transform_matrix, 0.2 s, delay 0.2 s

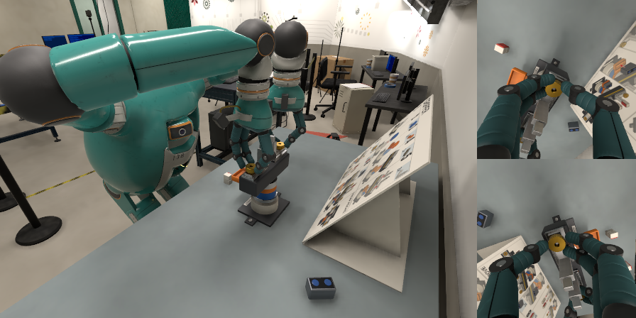R 485 -199 169, 0 0 -100, -89 46 0, 21, tips 0 -20 144, 12 20 146, -12 16 145. L 509 -64 167, 0 1 -100, 97 26 0, 12, tips 0 14 143, 12 -10 144, -12 -19 147. Base. Camera 651 -602 433, -38 78 -50, 90 43 -2
right matrix: -0.458 -0.889 0.000 0.485 -0.889 0.458 0.001 -0.199 -0.001 0.000 -1.000 0.169; gripper: 0.021; thumb: 0.000 -0.020 0.144; index: 0.012 0.020 0.146; middle: -0.012 0.016 0.145
left matrix: -0.257 0.966 -0.002 0.509 0.966 0.257 0.007 -0.064 0.008 0.000 -1.000 0.167; gripper: 0.012; thumb: 0.000 0.014 0.143; index: 0.012 -0.010 0.144; middle: -0.012 -0.019 0.147
base: 0.000 0.000 0.000

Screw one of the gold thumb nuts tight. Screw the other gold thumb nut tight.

right matrix: -0.458 -0.889 -0.002 0.485 -0.889 0.458 0.000 -0.198 0.001 0.001 -1.000 0.169; index: 0.012 0.021 0.145; middle: -0.012 0.018 0.145
left matrix: 0.068 0.998 0.001 0.512 0.997 -0.068 0.020 -0.061 0.020 0.000 -1.000 0.164; gripper: 0.000; thumb: 0.000 -0.012 0.128; index: 0.012 0.008 0.136; middle: -0.012 0.014 0.131
